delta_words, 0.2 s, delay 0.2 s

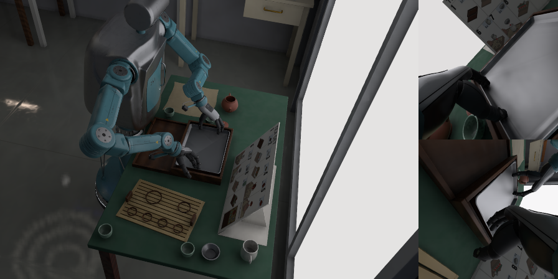R 25 1218 1021, 50 75 -44, 39 26 88, 59, tips 16 10 125, 21 85 125, 4 83 125. L 99 1235 1304, 0 100 -2, -94 1 33, 73, tips 23 -5 125, 22 -93 126, 9 -93 125. Base. Camera 1280, 6 71 70, 100 -8 0

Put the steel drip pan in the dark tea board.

R left 2 down 19 near 12 tipnear 1 cw 1 close 15t500500500i499476497m500492499 L right 5 down 19 away 8 tipaway 1 ccw 1 open 5t492504500i500500500m494500500 B500500500
